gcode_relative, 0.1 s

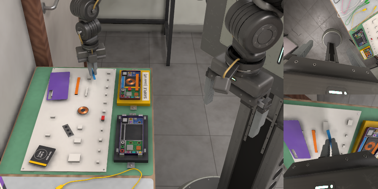R 260 -610 52, 0 0 -100, -93 38 0, 7. L 367 120 446, 0 0 -100, 0 -100 0, 110. Base. Camera 840 398 957, -48 -57 -67, -77 63 1

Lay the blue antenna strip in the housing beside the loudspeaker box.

T1 G91 G1 X7.4 Y26.8 Z2.3 A-0.1 B0.0 C-1.5 S5.0
